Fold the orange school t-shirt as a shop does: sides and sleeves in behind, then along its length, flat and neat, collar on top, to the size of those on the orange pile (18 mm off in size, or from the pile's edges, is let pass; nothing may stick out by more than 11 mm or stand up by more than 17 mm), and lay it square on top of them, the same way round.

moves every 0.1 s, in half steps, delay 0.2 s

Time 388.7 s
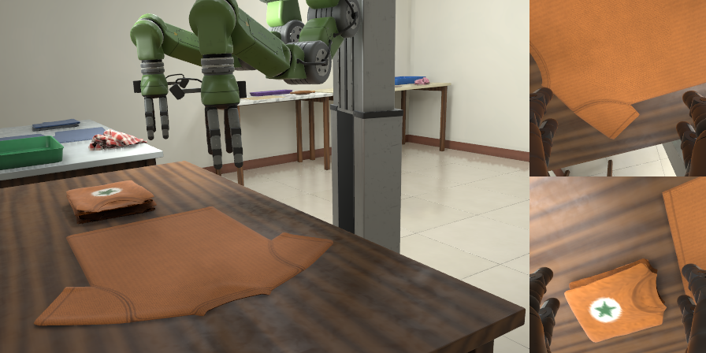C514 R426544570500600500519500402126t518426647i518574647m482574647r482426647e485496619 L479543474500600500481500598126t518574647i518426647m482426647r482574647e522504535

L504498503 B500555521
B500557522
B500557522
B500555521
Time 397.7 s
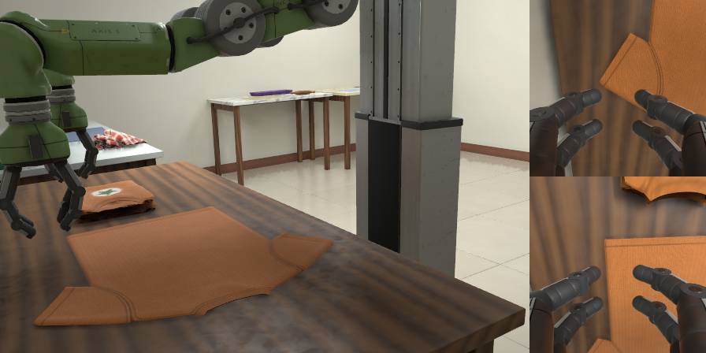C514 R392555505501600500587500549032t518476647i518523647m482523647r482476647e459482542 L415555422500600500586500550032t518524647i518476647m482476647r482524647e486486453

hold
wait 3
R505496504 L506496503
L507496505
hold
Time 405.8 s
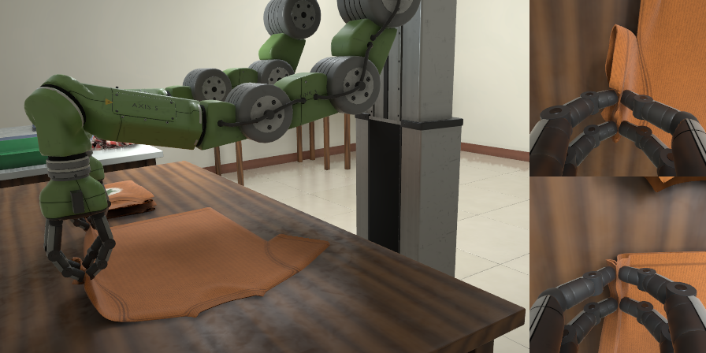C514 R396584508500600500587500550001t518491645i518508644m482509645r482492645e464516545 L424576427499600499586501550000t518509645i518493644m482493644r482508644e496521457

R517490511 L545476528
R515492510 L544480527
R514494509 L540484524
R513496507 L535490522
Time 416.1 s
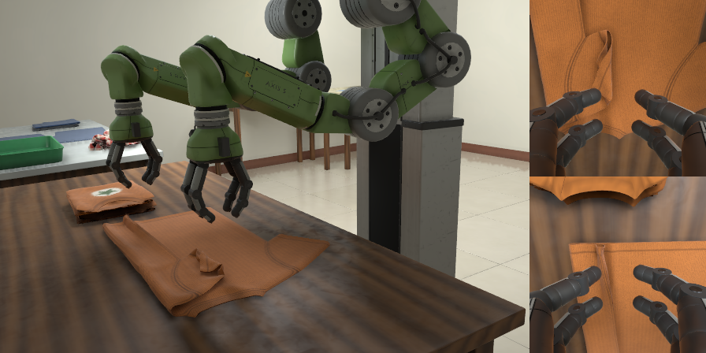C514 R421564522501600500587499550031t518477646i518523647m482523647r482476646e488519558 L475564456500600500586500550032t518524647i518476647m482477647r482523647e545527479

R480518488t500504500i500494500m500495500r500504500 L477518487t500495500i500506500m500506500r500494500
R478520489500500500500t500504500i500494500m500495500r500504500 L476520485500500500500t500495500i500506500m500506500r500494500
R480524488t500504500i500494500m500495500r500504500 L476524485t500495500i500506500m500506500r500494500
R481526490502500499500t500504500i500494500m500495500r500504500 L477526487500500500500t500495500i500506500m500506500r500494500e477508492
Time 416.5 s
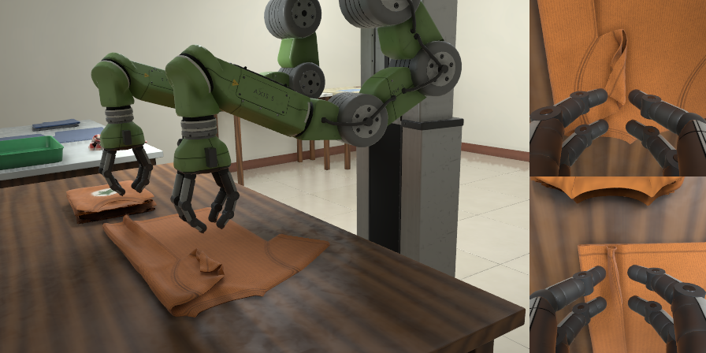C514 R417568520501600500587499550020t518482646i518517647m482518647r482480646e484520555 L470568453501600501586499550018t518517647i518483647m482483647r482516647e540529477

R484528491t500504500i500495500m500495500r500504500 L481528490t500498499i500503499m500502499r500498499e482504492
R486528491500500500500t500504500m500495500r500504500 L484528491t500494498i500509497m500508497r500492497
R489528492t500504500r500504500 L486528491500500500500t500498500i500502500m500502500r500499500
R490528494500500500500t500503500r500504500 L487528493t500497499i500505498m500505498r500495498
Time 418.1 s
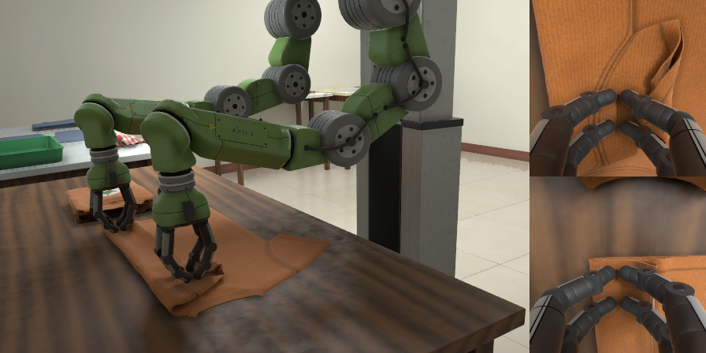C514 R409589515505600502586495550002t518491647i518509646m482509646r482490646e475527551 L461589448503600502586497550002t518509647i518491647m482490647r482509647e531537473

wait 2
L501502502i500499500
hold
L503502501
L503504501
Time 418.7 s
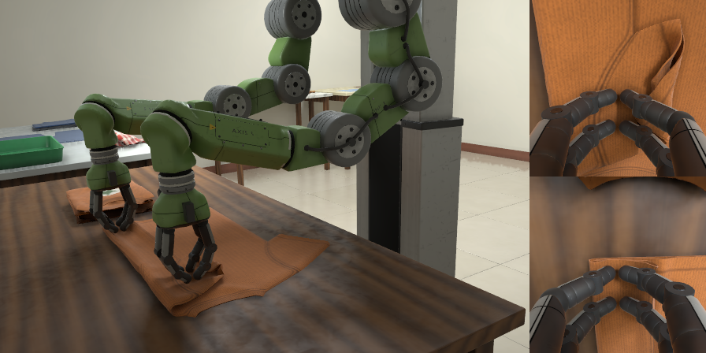C514 R409589515504600502586495550002t518491647i518509646m482509646r482491646e475527551 L461589448503600502586497550002t518509647i518491646m482491646r482509647e531537473

hold
Lt500500499i500499501
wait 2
Lt500508500r500504499
Lt500509501
Rt500499500 Lt500514504r500509503
Lt500514503i500498501r500509503
Lt500514503r500509503
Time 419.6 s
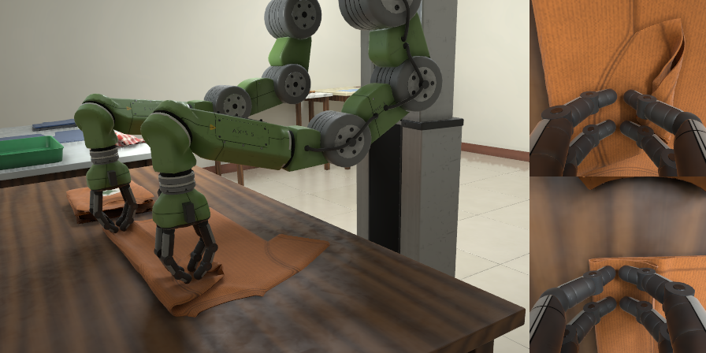C514 R409589515504600502586495550002t518491647i518509646m482509646r482491646e475527551 L461589448503600501586497550008t518515646i518491646m482491646r482511645e531537473

Lt500515502r500509503
Lt500515501r500509502
Lt500515501r500510502
Lt500515501r500510502
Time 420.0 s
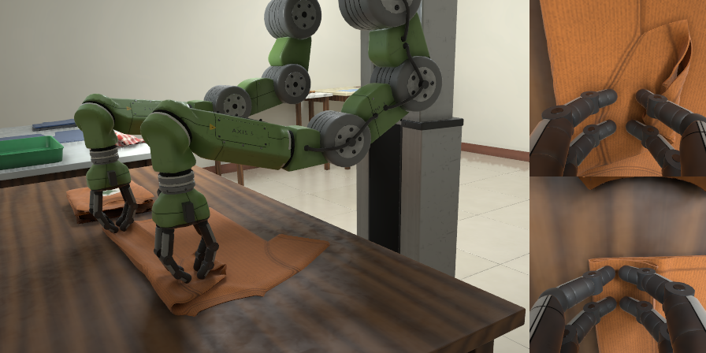C514 R409589515505600502586495550003t518490646i518509646m482509646r482491646e475527551 L461589448502600501586497550020t518527649i518491647m482491646r482518648e531537473

Lt500515500r500510502
Lt500515499r500510502
Lt500513499r500510502
Rr500500501 Lt500509499
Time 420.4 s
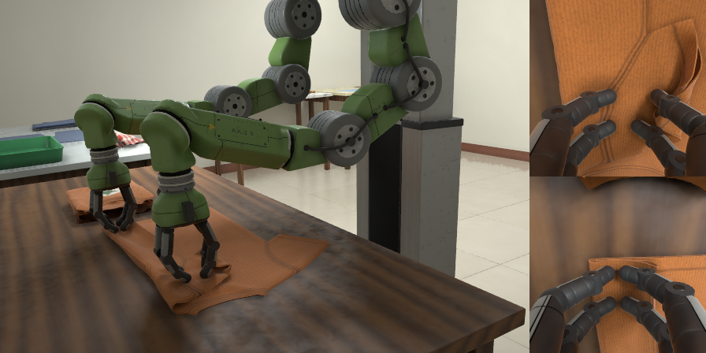C514 R409589515505600502586495550003t518490646i518509646m482509646r482491646e475527551 L461589448503600501586497550036t518543650i518491647m482491646r482523649e531537473

Rt500500501 Lt500506500r500510502
Lt500505500r500510501
Lt500504500
Lt500505499r500510501
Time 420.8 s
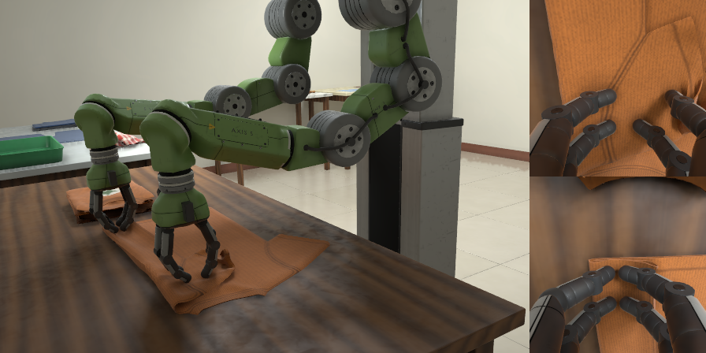C514 R409589515505600502586495550003t518490647i518509646m482509646r482491647e475527551 L461589448503600501586497550050t518556649i518491647m482491646r482525649e531537473

Lt500505499r500510501
Lt500504500
Rr500499499 Lt500503500r500510501
Rt500500499 Lt500503500r500510501
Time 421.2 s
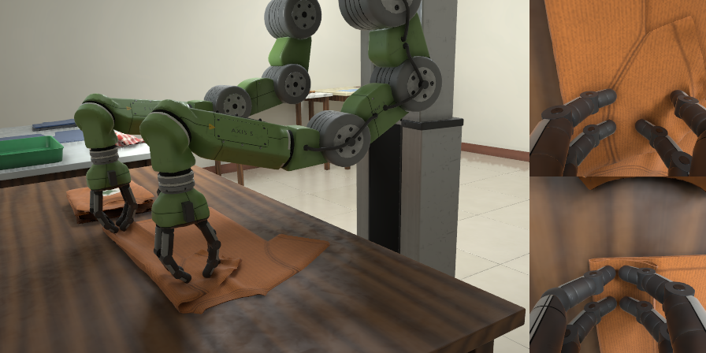C514 R409589515504600502586495550002t518491647i518509646m482509646r482491647e475527551 L461589448503600501587497550055t518562649i518491647m482491646r482528649e531537473

Lt500504500
Lt500504500r500510501
Rt500499500 Lt500505499
Lt500506498
Lt500507498r500510501
hold
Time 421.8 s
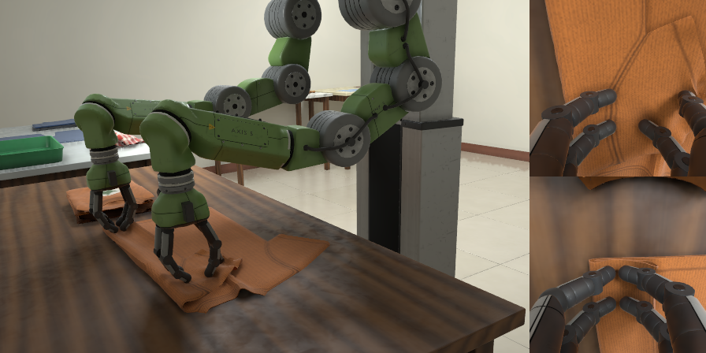C514 R409589515505600502586495550002t518491646i518509646m482509646r482490646e475527551 L461589448503600501587497550062t518569649i518491647m482491646r482531649e531537473

Rr500500501 Lt500505498
Lt500504498r500510500
hold
Lr500510500
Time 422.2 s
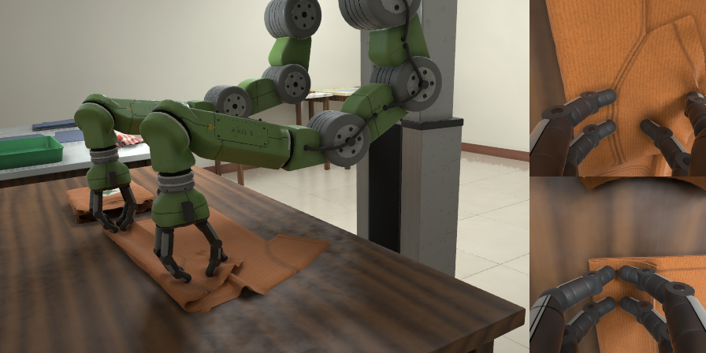C514 R409589516505600502586495550003t518490646i518509646m482509646r482490646e475527551 L461589448503600501586497550069t518576646i518491647m482491646r482533649e531537473

Rt500500501 Lr500510500
Lr500500498
hold
hold
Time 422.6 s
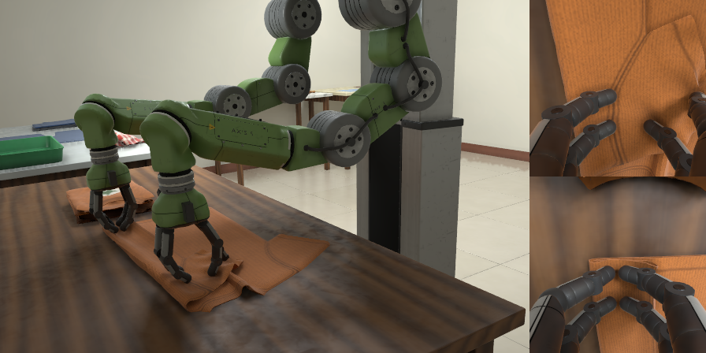C514 R409589515505600502586495550003t518490647i518509646m482509646r482491647e475527551 L461589448503600501587497550072t518579645i518491647m482491646r482538649e531537473

Lr500498499
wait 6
Rr500500499
Rt500499499 L500504500
hold
L499502498
L496502497
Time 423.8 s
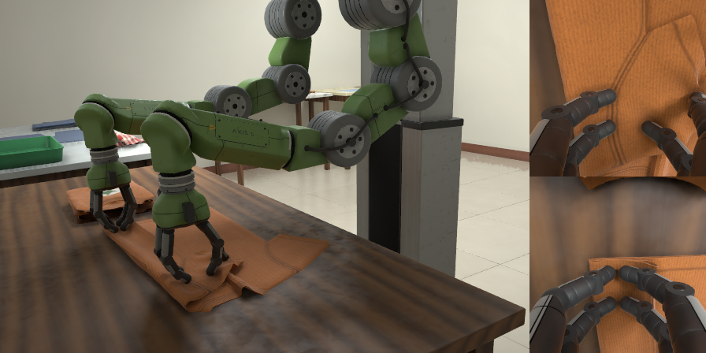C514 R409589515504600502586495550002t518491647i518509646m482509646r482491646e475527551 L461589448502600502586497550072t518579645i518491647m482491646r482534646e531537473

Rt500501500i500497499m500496499r500503499 L494502497
Rt500505498i500492497m500491496r500508497 L494502497
Rt500506498i500491497m500490496r500509497 L493502495
Rm500493497 L493502495
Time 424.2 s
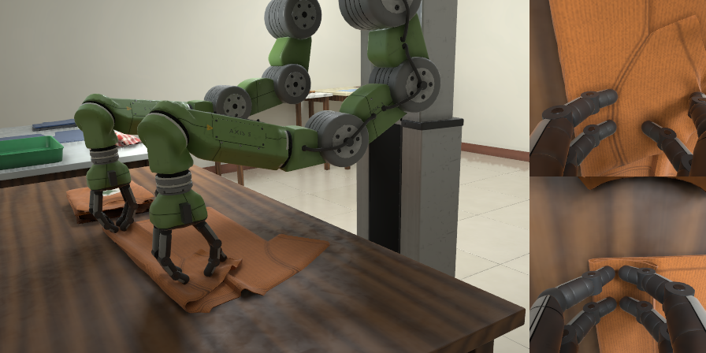C514 R409589516505600502586495550002t518490646i518508646m482509646r482491646e475527551 L460589448503600502587497550071t518579645i518492646m482492646r482535646e530537473

Rt500503499i500497498m500495498r500504498 L494502497
Rt500502500i500498499m500497499r500503499 L494502497
Rt500501500i500499500m500498500r500502500 L494502497
Rt500501500i500500501m500499500r500501500 L495502496
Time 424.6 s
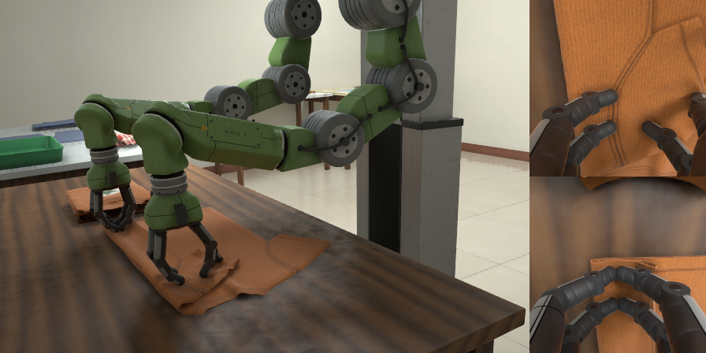C514 R409589516505600502586495550000t518493645i518505645m482506645r482494645e475527551 L458589446503600502586497550071t518579645i518492646m482492646r482535646e528537472

Rt500501500r500501500 L496502497
Rt500500501m500499500 L497502499
Ri500500499
Ri500499500
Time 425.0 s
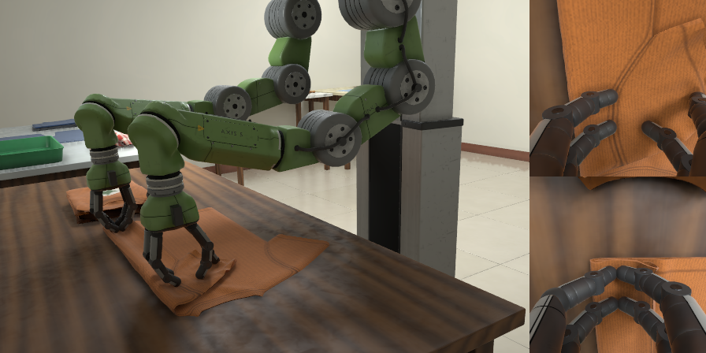C514 R409589516504600502586495550000t518492646i518506646m482506646r482493646e475527551 L456589445503600502586497550071t518579645i518492646m482492646r482535646e526536471

Rr500501500
Ri500499500
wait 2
R502496499 L501496502
R502490499 L501490502
R501488502 L500488500
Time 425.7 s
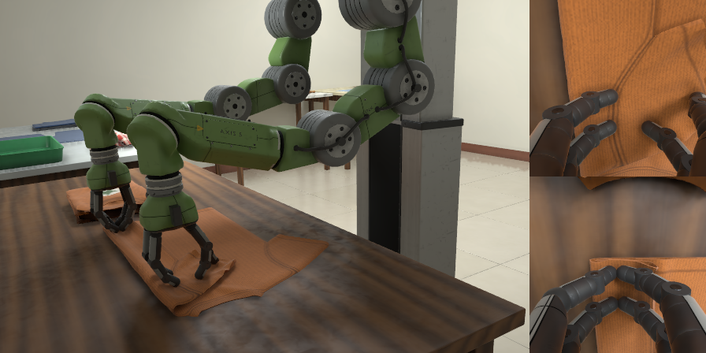C514 R409589515505600502586495550000t518492647i518506646m482507646r482493646e475527551 L456589445503600501586497550071t518579645i518492646m482492646r482535646e526536471

R501488502r500501500 L500486500
Rt500499499i500503500m500503500r500498500
R503496501
Rt500499500
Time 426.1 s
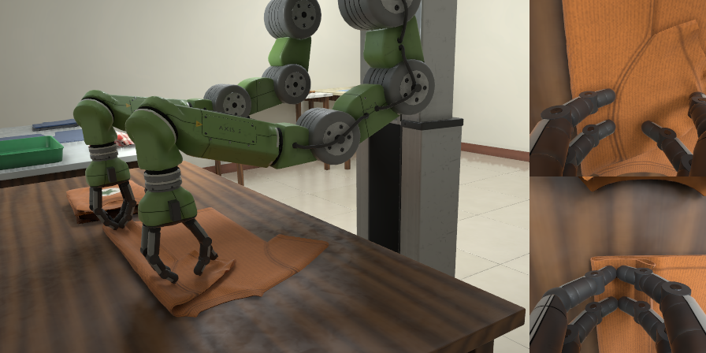C514 R409587515505600502586495550000t518492647i518506646m482507646r482492646e475526551 L456587445503600502586497550074t518579645i518490647m482490647r482534646e526535471

L501498502
R501498502t500496500i500504500m500503500r500497500 Lt500493502i500486499m500486500r500497500
R501496502t500491500i500509500m500509500r500491500 L503496501t500486502r500492500
R503492501t500486500i500514500m500514500r500486500 L503492501t500482501r500490500
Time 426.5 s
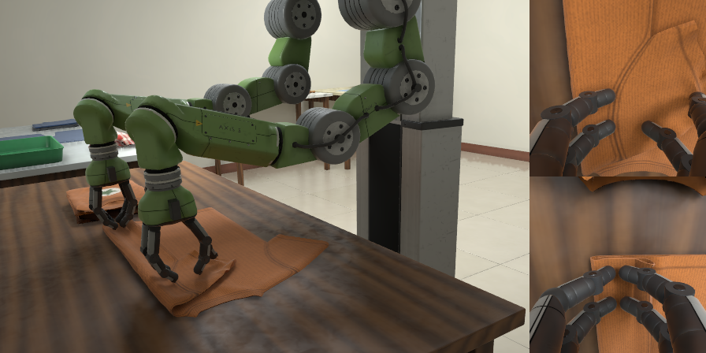C514 R409586515505600502586495550003t518491647i518509646m482510646r482491646e475526551 L456586445503600502586497550074t518579645i518489647m482490647r482534646e526535471

R504486503 L504486503t500482500i500495500m500494500r500495500
R504480503 L504480503t500483499r500495500e497498499
R506474503 L506474503t500483500e497496499
R509470504499500503500 L507470505t500483500r500498500
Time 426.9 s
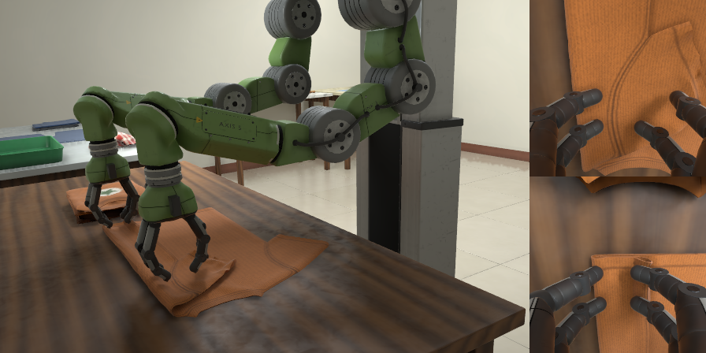C514 R409585515504600502586495550027t518478647i518521646m482521646r482479646e475525551 L456585445503600502586497550068t518560647i518476646m482477647r482526646e526534471

R513466507 L510466506498500501500t500486500
R516466509 L514464509t500488500
R518464513500500500500 L519462510t500488500
R521464514498500501500 L523464513501500502500t500488500
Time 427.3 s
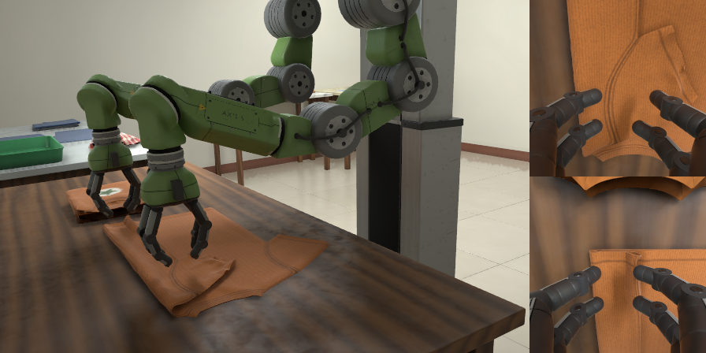C514 R411577516503600502586497550032t518476647i518524646m482524647r482476646e477523552 L458578446502600501587498550046t518538647i518476647m482476647r482524646e527533472

R526466515 L526466515t500498499i500504499m500505499r500495499
R530470518501500502500 L529470516500500500500t500495498i500512497m500512497r500488497
R532476517 L530476518t500499500i500501500m500501500r500500501
R532480517500500500500 L533480519500500500500t500493500i500504499m500504499r500496499
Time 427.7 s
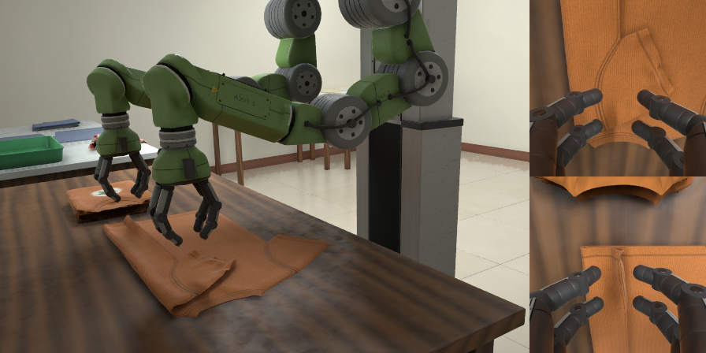C514 R416570519502600501586498550032t518476647i518524646m482524647r482476646e482522554 L463570449501600501587499550034t518528646i518478646m482478646r482522646e532529474

R531486520 L531486520t500498501i500493501m500493501r500507501
R530490518498500501500 L530490518500500500500i500495501r500505501
R526494515 L526494515
R523496513 L523496513
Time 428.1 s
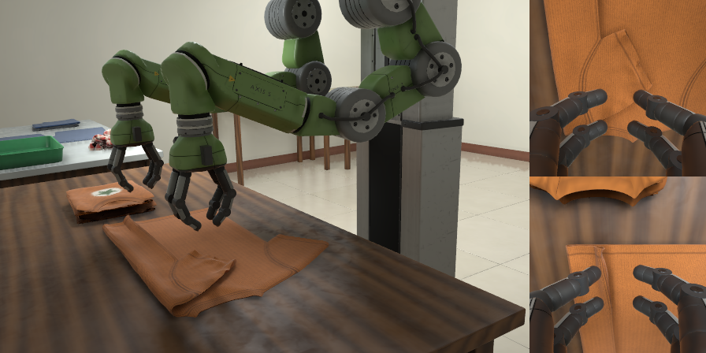C514 R423566523501600500587499550032t518476647i518524646m482524647r482476646e488521558 L469566453500600501587500550027t518523646i518480646m482480646r482520646e538527476

R515498508 L515498508500500500500
R510500506 L510502506
hold
L503500501
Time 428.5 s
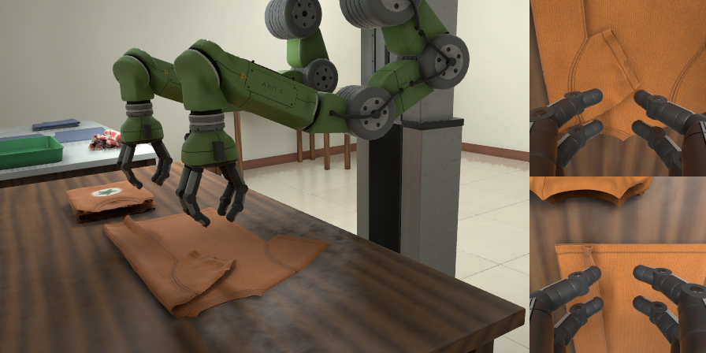C514 R427566525500600500587500550032t518476647i518524646m482524647r482476646e493522560 L473566455500600500587500550031t518523646i518477646m482477646r482524647e543526478

hold
hold
R504500503 L504500503
R506500503 L507500505
R512502505e508512502 L514502509
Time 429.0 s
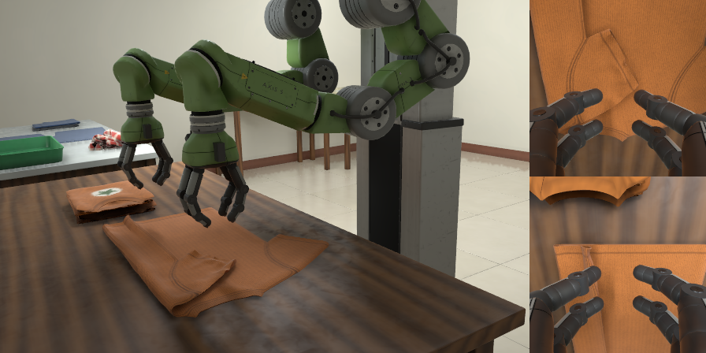C514 R427566526500600500587500550032t518476647i518524646m482524647r482476646e493522561 L474566456500600500587500550031t518523646i518477646m482476646r482524647e544526478

R515502508 L517504511
R522504511 L524506515
R525504514 L530506518
R528508514 L535510522
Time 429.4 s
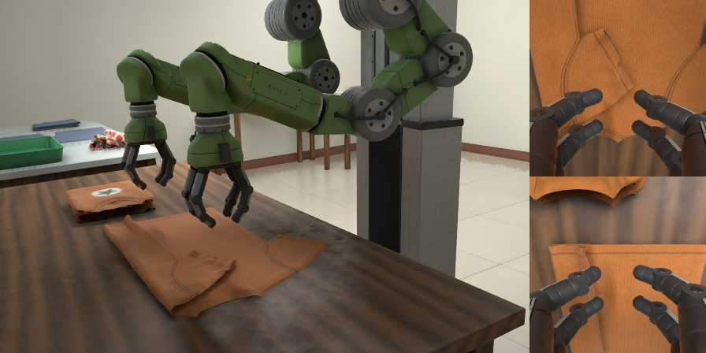C514 R429566527500600500587500550032t518476647i518524646m482524647r482476646e495523562 L476567457500600500587500550031t518523646i518477646m482476646r482524647e546527479

R531508515 L537510523
R534510518 L541512526
R535510520 L545514528
R535512520 L546514527
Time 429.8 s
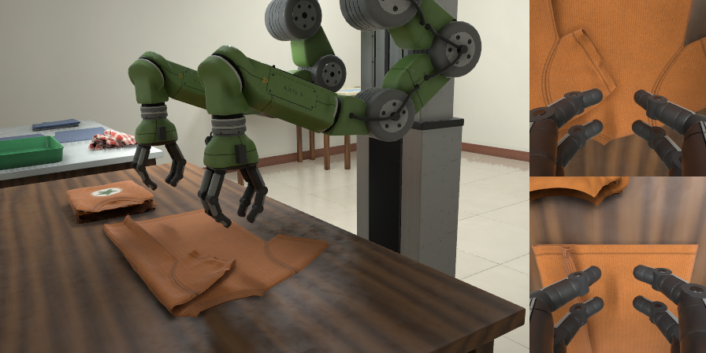C514 R434568529500600500587500550032t518476647i518524646m482524647r482476646e501525565 L482568461500600500587500550031t518524646i518477646m482476646r482524647e554528482

R537514519 L547514529
R537516519 L547516529
R535516520 L549516528
R533516519 L548516527
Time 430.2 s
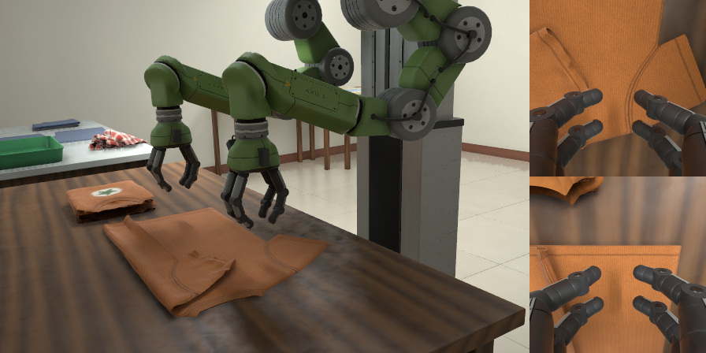C514 R442570533500600500587500550032t518476647i518524646m482524647r482476646e509527569 L491571467500600500587500550031t518524646i518477646m482476646r482524647e566529484

R532516517 L545516526
R529516516 L541516526
R528518514 L537516523
R525518514 L535516520
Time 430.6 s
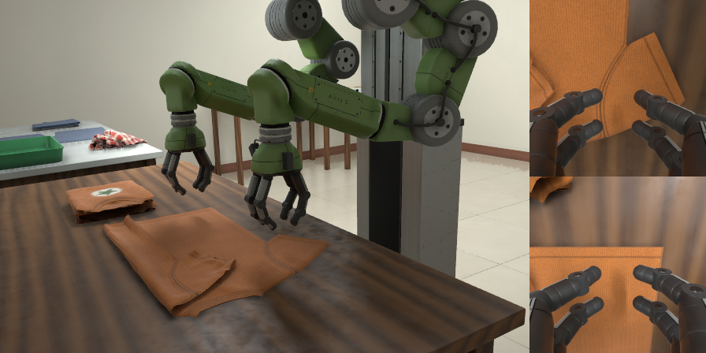C514 R450574538500600500587500550032t518476647i518524646m482524647r482476646e516529573 L503575473499600500587501550031t518524646i518477646m482476646r482524647e577532485

R520518512 L532514517
R516516509 L526514515
R516516509 L523514513
R511514508 L519514510
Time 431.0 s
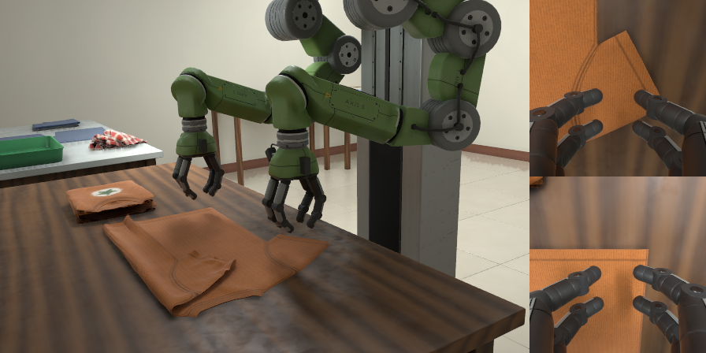C514 R455578540500600500586500550032t518476647i518524646m482524647r482476646e522531576 L510578477499600500587500550031t518524646i518477646m482476646r482524647e585534483

R509514504 L515512508
R506512503 L511510508
R506510503 L507510505
R504510503 L505510504
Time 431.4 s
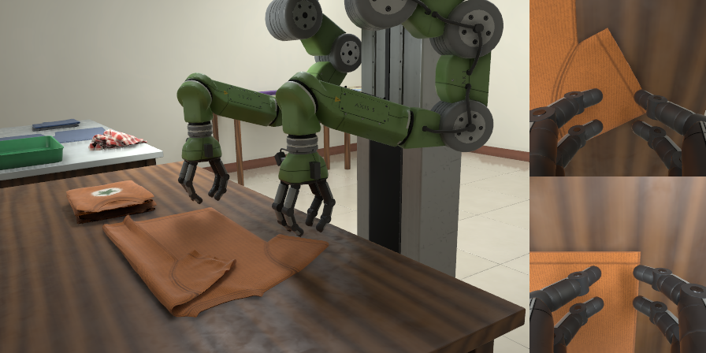C514 R458581542500600500587500550032t518476647i518524646m482524647r482476646e525533577 L515581480500600500587500550031t518524646i518477646m482476646r482524647e590535482

R501508502 L504508503
R501506502 L503506501
R501504502 Le496532497
R500504500 L500502500
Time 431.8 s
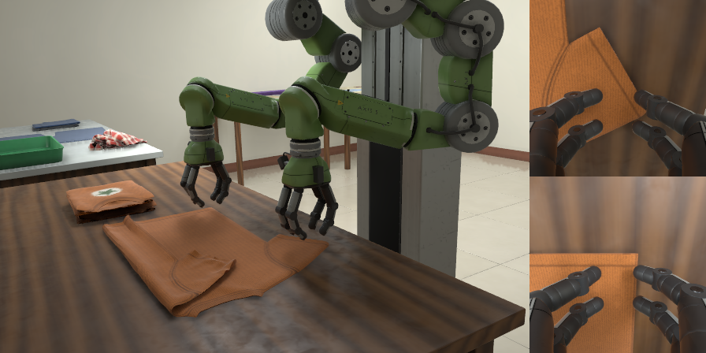C514 R459583542500600500587500550032t518476647i518524646m482524647r482476646e526534578 L516583481500600500587500550031t518524646i518477646m482476646r482524647e592535481

L500502500
hold
hold
hold
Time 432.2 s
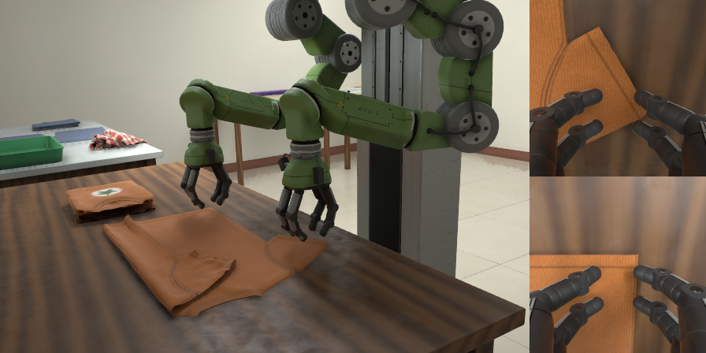C514 R459584543500600500586500550032t518476647i518524646m482524647r482476646e526534578 L516584481500600500587500550031t518524646i518477646m482476646r482524647e592535481

hold
R500500500 L500500500
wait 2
R500502500 L500502500
R500504500 L500506500e499510498
R500508500 L500508500
R500510500 L500510500
R500512500 L500514500
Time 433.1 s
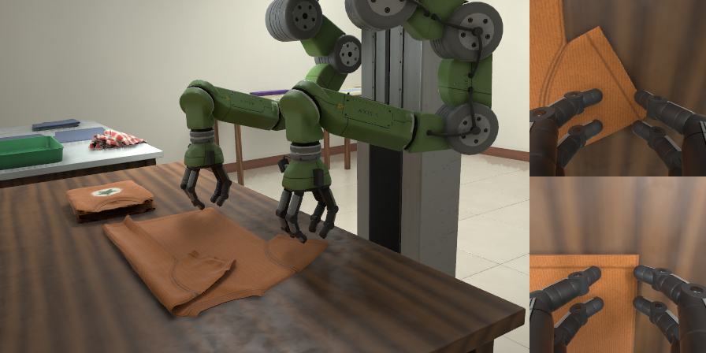C514 R459585543500600500587500550032t518476647i518524646m482524647r482476646e526535578 L516585481500600500587500550031t518524646i518477646m482476646r482524647e592536481

R500514500 L500516500
R500514500 L500514500
R500512500 L500510500
R502510499 L500508500
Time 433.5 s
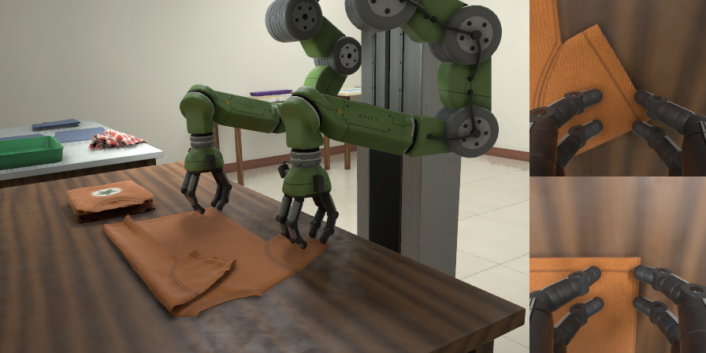C514 R459588542500600500586500550032t518476647i518524646m482524647r482476646e526536578 L516588481500600500587500550031t518524646i518477646m482476646r482524647e592537481

R500506500 L502506499
Li500499500
Lm500499501e496528497
hold
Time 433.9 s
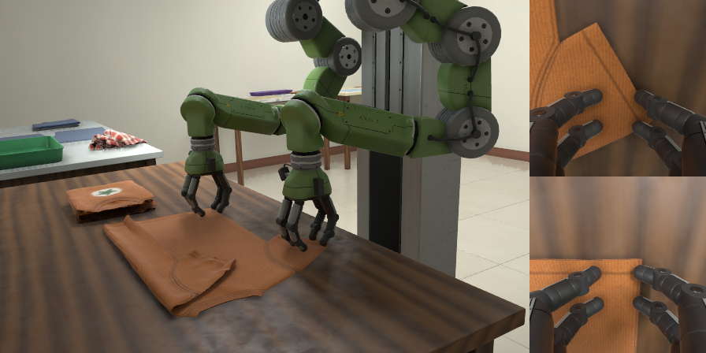C514 R459590542500600500587500550031t518476646i518524646m482524647r482477646e526537578 L516589481500600500587500550031t518524646i518477646m482476646r482524647e593538481

hold
R499504498t500502500i500498500m500497500r500502500 L497504499t500498500i500502500m500502500r500498500
R496504497t500505500i500496500m500495500r500504500 L494504497t500495500i500504500m500505500r500495500
R494504497 L493504495e493514504
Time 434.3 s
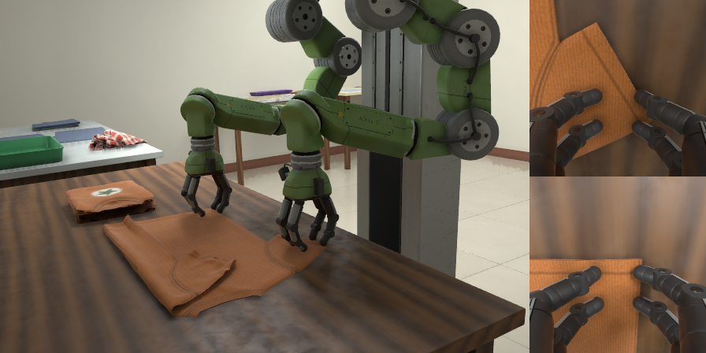C514 R459590542500600500587500550031t518477646i518524646m482524646r482477646e526537578 L516589481500600500587500550031t518524646i518477646m482477646r482524646e592539481

R493504495t500504500i500496500m500495500r500504500 L493504495t500496500i500504500m500504500r500495500
R494504497t500504500i500496500m500496500r500504500 L494504497t500496500i500503500m500504500r500496500
R494504497i500496500 L494504497t500498500m500502500
Rt500504499i500493498m500492498r500506499 Lt500492497i500510496m500511496r500489496
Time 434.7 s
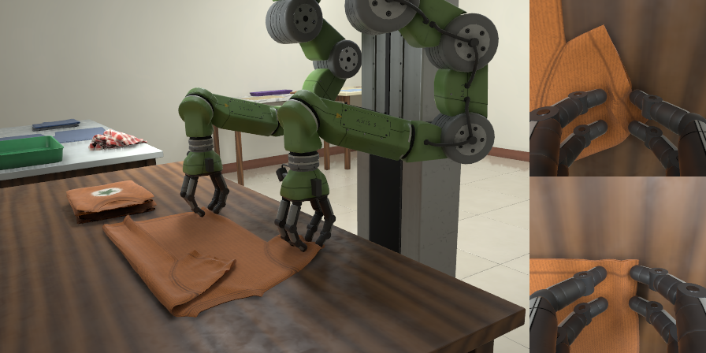C514 R457590541500600500587500550021t518483646i518520646m482519646r482482646e525538577 L515590480500600500587500550020t518518646i518482646m482482646r482519646e591540482

Rt500509497i500485495m500484494r500514495 Lt500487495i500518493m500518493r500481493
Rt500512495i500483493m500482492r500517493 L499504498i500517493m500517493r500482493
Rt500508497i500489496m500489496r500511496 Li500509497m500509497r500490497e499510498
Rt500503500i500497500m500495499r500505499 Lt500497500i500504500m500505499r500495499
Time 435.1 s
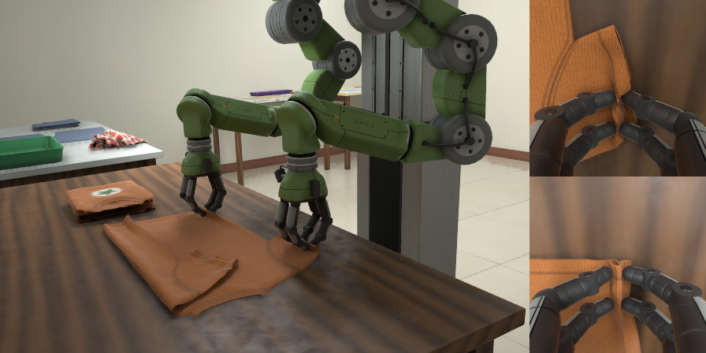C514 R457590541500600500586500550004t518490644i518509643m482508643r482491644e524538577 L514590479500600500587500550001t518509643i518492642m482492643r482509643e590541482

Rt500501501i500500501m500498500r500502500 Lt500499500i500501501m500502500r500498500
Rt500500501i500501501m500500501r500500501 Lt500500501i500499502m500501501r500500501
Ri500501501 Lt500500501i500498502m500500501r500501501
Rt500499501i500502501m500501501r500499501 Lt500501501i500497501m500499501r500501501
Rm500501501 Li500498501r500501501
Lt500499500i500499501m500500501r500500501
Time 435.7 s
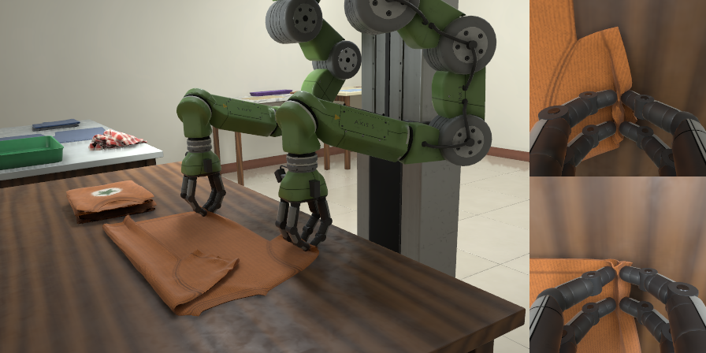C514 R457590541500600500586500550003t518490645i518510645m482509645r482490645e524538577 L514590479500600500587500550002t518510645i518491644m482491644r482509645e590541483

Rt500505498i500493497m500493497r500507497 Lt500495498i500506498m500506498r500493498
Rt500510495i500485493m500485493r500515493 Lt500489496i500514494m500514494r500486494
Rt500513494i500481491m500481490r500519491 Lt500486494i500518491m500519491r500481491
hold
Li500518492m500519491r500481491
Li500518491
Rt500512494
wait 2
L500500500
R500500500 L500498500
R498498501 L498496501t500487493i500519491
R498496501 L498494501m500519490
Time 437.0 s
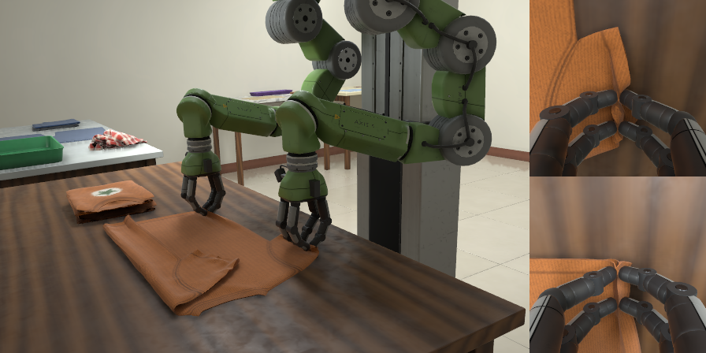C514 R457590541500600500586500550000t518492645i518509644m482508645r482492645e524538577 L514590479500600500587500550000t518508645i518492644m482492645r482509645e590541483

L500492500
R499496498 L499490498
R499492498 L497486499
R497492499 L496484497
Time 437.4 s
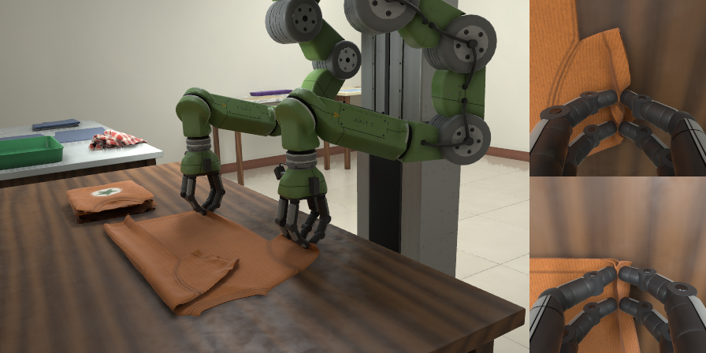C514 R456589541500600500587500550000t518492645i518509644m482508645r482492645e524538577 L514588479500600500587500550000t518508645i518492645m482492645r482509645e590541483

R497492499 L496484497
R497490499 L492480498e487502500
R496490497 L490476494
R494490497 L486474491
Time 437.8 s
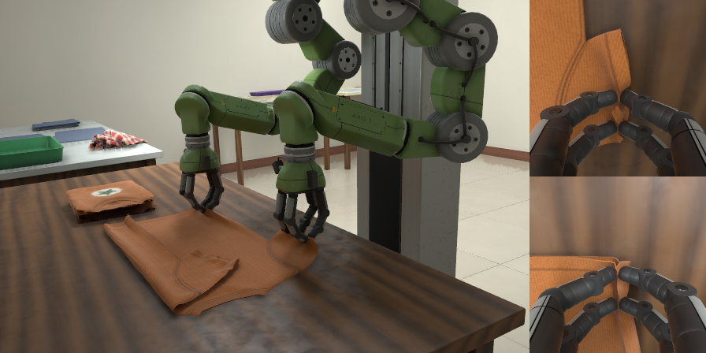C514 R456587541500600500587500550000t518492645i518509644m482508645r482492645e523537576 L513585479500600500587500550000t518508645i518492645m482492645r482509645e588540483

R494488497 L484472491
R491486496 L478470489
R490486494 L475468486
R489488492 L470470482
